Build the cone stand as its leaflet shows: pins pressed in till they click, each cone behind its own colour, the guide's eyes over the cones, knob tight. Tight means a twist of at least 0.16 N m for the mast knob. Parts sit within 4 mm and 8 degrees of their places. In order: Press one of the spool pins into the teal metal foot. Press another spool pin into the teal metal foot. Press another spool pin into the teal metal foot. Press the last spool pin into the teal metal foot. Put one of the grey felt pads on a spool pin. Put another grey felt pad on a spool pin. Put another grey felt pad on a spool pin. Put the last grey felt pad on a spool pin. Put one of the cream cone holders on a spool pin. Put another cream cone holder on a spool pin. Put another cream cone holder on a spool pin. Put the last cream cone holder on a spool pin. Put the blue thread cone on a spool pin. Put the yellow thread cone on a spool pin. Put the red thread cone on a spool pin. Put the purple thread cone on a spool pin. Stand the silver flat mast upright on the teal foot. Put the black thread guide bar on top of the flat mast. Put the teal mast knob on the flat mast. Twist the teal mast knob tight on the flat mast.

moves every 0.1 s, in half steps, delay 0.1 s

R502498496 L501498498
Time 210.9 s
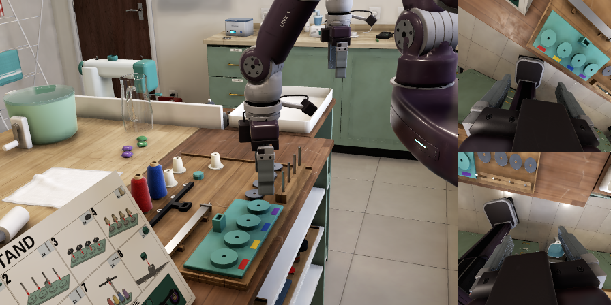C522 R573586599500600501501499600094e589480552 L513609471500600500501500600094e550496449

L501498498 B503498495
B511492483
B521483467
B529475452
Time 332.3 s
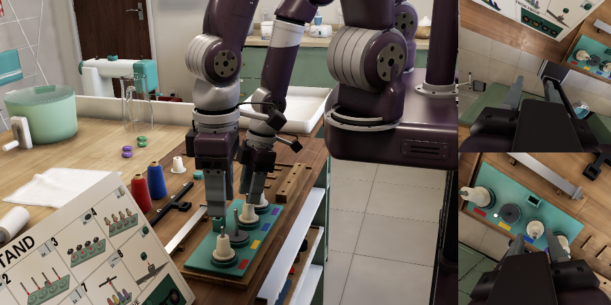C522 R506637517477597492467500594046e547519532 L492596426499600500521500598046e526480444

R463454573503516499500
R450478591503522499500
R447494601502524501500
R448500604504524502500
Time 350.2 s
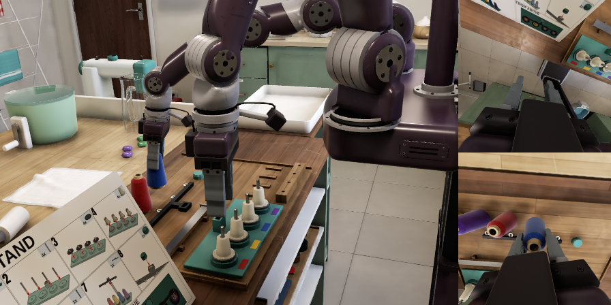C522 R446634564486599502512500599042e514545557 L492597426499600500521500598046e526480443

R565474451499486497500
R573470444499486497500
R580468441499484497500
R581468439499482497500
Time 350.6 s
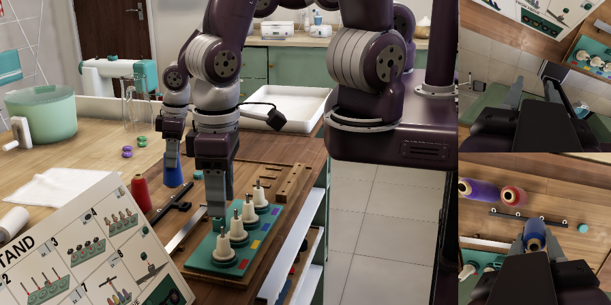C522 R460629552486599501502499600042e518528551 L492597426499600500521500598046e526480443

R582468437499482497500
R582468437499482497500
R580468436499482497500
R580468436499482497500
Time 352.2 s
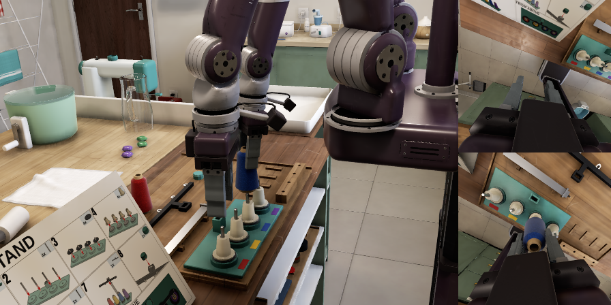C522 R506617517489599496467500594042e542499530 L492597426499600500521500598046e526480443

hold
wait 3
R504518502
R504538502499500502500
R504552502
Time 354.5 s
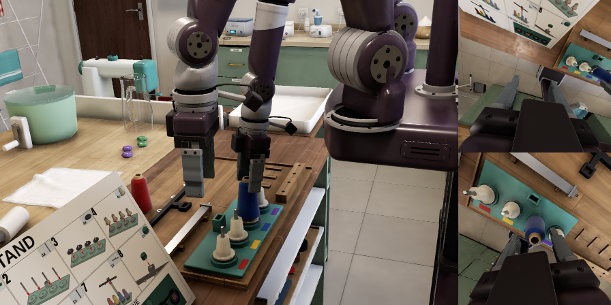C522 R506629517487599495467500594062e537508528 L482591437498600499522501598062e524478450

R523440533501508498500 L433498582502504505500
R539452558501514498500 L432498584503504506500
R553468579502520496500 L435498583503504506500
R559476589503522495500 L435498583503504506500
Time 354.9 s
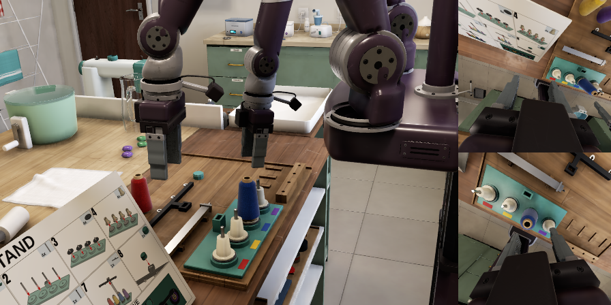C522 R510617524488599496473500596062e544497534 L466591455495600499525502597062e516482458

R561480590503524495500 L433498582503504506500
R559480589502524496500 L431498581504504505500
R561480590502522496500 L430498583504504505500
R561480590503522495500 L433498582503504506500
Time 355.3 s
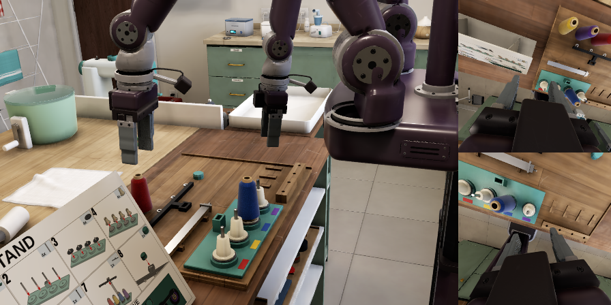C522 R522612543489599499490500599062e551490545 L451591472492600501528501596062e507487466

R561480590501524494500 L433498582503504506500
R562480591501524494500 L431498581503504506500
R562480591503522495500 L431502581503504506500
R562482591503522495500 L435520578504504505500
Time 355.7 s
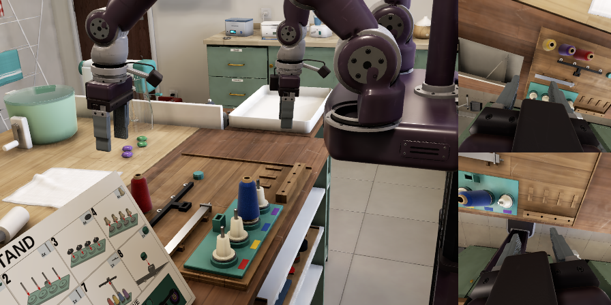C522 R535608562493600500507500600062e560485556 L436591490490599502530501595062e499496474

R562482588501524494500 L442540569504504505500
R562480591501524494500 L456566551
R563482589501522494500 L472588530503502504500
R562480588501522494500 L487600516
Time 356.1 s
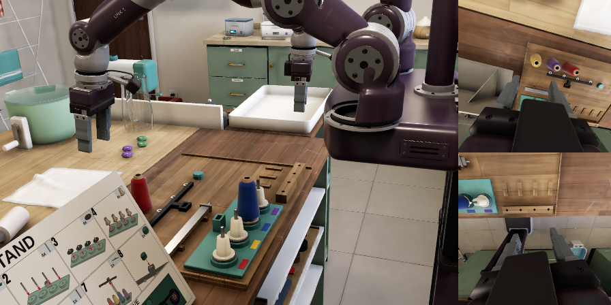C522 R547604582496600501524500597062e569482566 L423600505488599504533500595062e489511482

R561480585501524494500 L495600504503500504500
R562480586501524494500 L501592498
R559482584500522496500 L502578496
R555484575502520496500 L501556498
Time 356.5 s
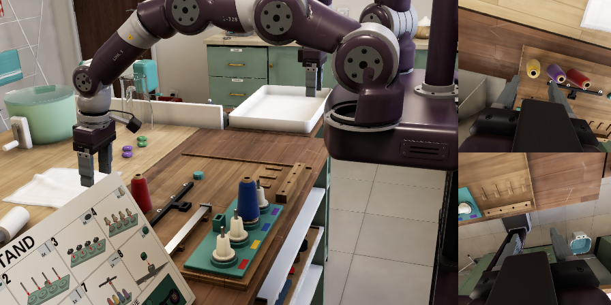C522 R559600601498600500540501592062e577481574 L421621507487599505533500594062e484527485

R547486564502516496500 L499534497
R533490545501512498500 L500518496
R521492528501508498500 L502510496
R513494514 L501504498
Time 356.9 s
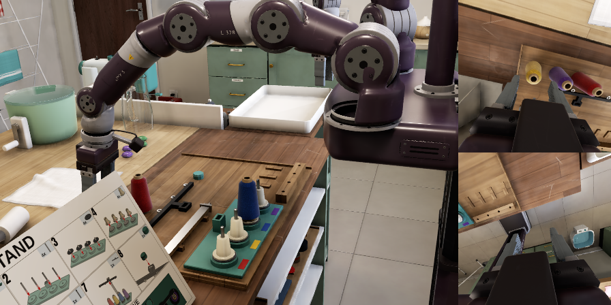C522 R568597615499600500551501586062e581482580 L421631507487599505533500594062e483533485

R507496508501502498500
hold
hold
hold
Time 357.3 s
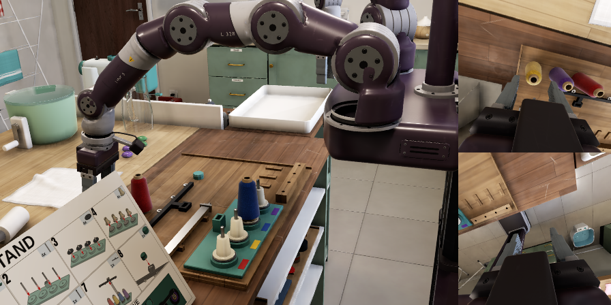C522 R570596618500600500553500585062e582482581 L421631507486599505533500594062e483534485

hold
hold
R503498495 L502498496
hold
hold
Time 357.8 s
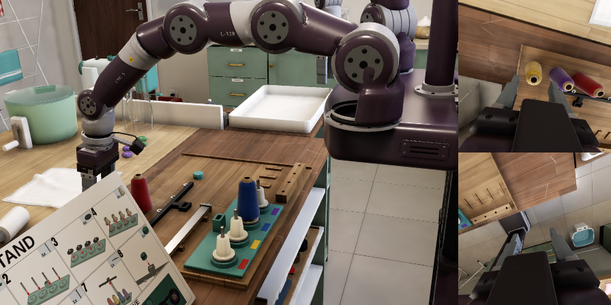C522 R570596618500600500553500585062e582482581 L421631507486599505533500594062e483534485

hold
L500516496
L500536496
L500550496498500499500
L499552497
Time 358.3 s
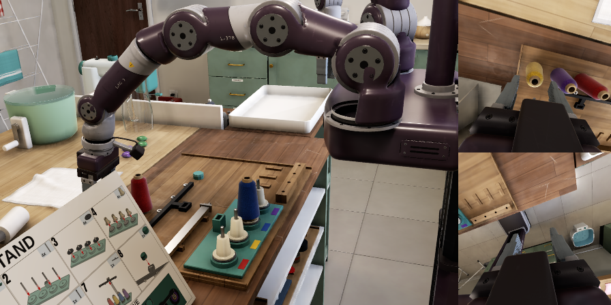C522 R570596618500600500553500585062e582482581 L421635507487599505533500594062e482537485

L501544498
L503530499
L503512499
hold
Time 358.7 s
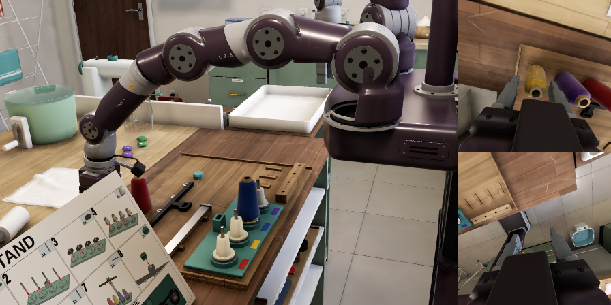C522 R570596618500600500553500585062e582482581 L421645506487599504533500594062e482547485

L501498498
hold
L501498498500500500460
L501498498500500500460
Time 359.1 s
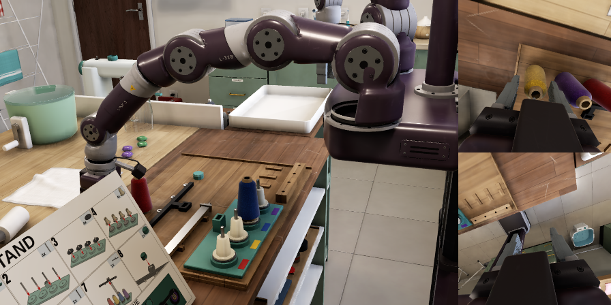C522 R570596618500600500553500585062e582482581 L421646506487599504533500594062e482547485

L503498499502500501460
L502498496502500501490
L502496496500500500490
L501480498500500500490
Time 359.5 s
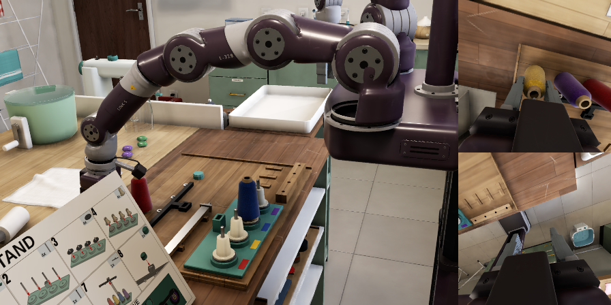C522 R570596618500600500553500585062e582482581 L421646506487599505533500594044e482547485

L503462499
L504458497
L504462497
L503476499
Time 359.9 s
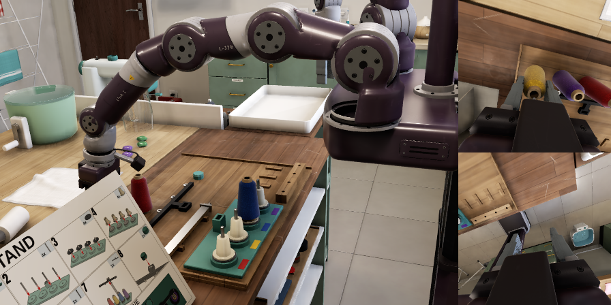C522 R570596618500600500553500585062e582482581 L421640506486599505533500594044e482541485

hold
hold
hold
L518492496500502500500
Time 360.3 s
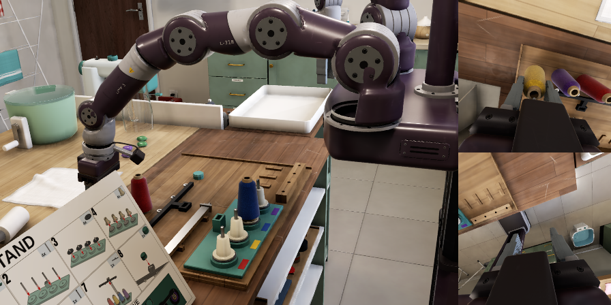C522 R570596618500600500553500585062e582482581 L421637507487599505533500594044e482539485

L541486492500504500500
L562480490500506500500
L579474488498506499500
L591470488498508499500
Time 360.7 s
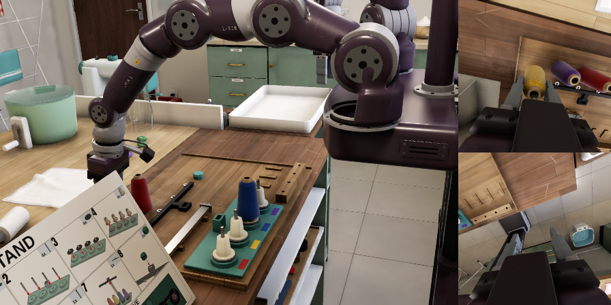C522 R570596618500600500553500585062e582482581 L428635506486599505536500593044e485530485

L598468487498510499500
L602468487499508497500
L603470486499508497500
L601470486499510497500
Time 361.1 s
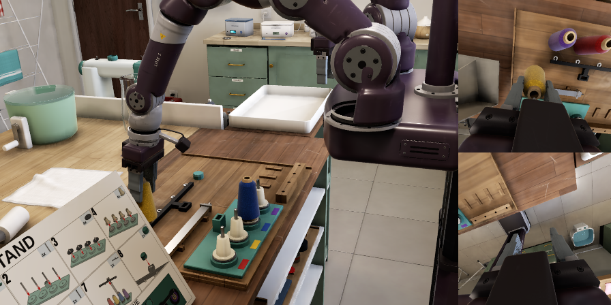C522 R570596618500600500553500585062e582482581 L449628503486599506542501591044e494513485

L601470486499510497500
L601470486499508497500
L601470486499508497500
L601470486501510498500
